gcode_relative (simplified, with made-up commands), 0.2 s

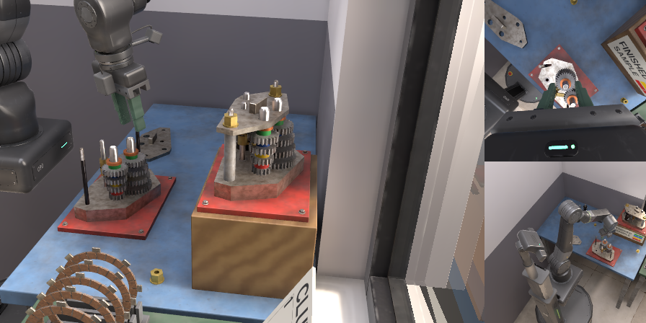R 429 -169 180, 12 16 -98, 80 -61 0, 39. Base. Camera 748 -1104 566, -10 90 -44, 99 12 3

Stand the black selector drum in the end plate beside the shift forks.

G91 G1 X21.8 Y25.5 Z19.8 A-0.6 B0.7 C-1.6 S55.6
